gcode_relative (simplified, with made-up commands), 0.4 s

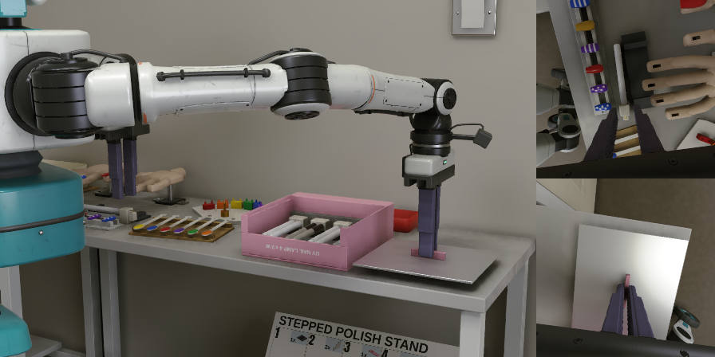R 626 -380 36, 0 0 -100, -94 -35 0, 7. L 400 250 69, 0 0 -100, 95 32 0, 29. Base. Camera -419 -1202 416, 63 75 -19, 77 -64 -1

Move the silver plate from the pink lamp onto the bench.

T1 G91 G1 X0.2 Y-0.2 Z-15.0 A0.2 B-0.1 C0.1 S30.1
T2 G91 G1 X-0.2 Y0.4 Z0.1
